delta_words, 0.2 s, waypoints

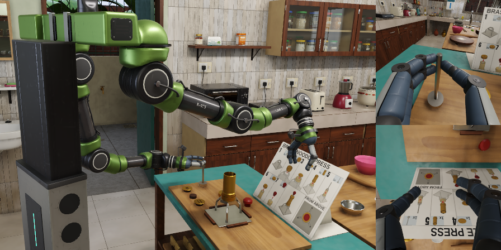R 455 496 1339, -11 99 -5, -46 -1 89, 61, tips 0 -40 145, 12 39 146, -12 38 146. L 83 622 1680, 85 12 51, 52 0 -86, 4, tips 0 12 145, 12 -10 146, -12 -10 147. Base. Camera 774, 1 25 97, 100 -2 0

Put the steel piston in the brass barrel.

R left 1 up 1 near 1 tipaway 0 open 1t500499500i500500500m500500500 L up 40 near 10 cw 1 close 4t500488495i500509496m500512495 B500500500
